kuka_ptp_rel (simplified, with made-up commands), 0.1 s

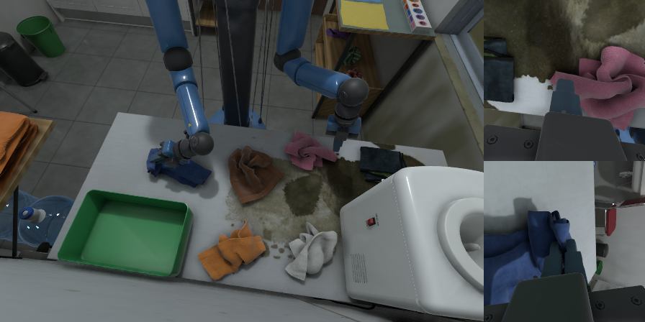R joints -27 14 69 -54 -103 17, 492 -207 810, 10 -84 -54, 6 -54 84, 8. L joints 35 -4 121 -2 -102 -46, 375 432 873, 18 17 -97, -15 -97 -20, 0. Torso joints 683. Base. Camera 823 145 1540, -45 -5 -89, -14 99 2

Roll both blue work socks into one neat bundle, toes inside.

R: PTP_REL {A1 -0.30, A2 0.80, A3 -3.24, A4 -2.89, A5 -0.12, A6 1.66}
R: GRIP(0.1)
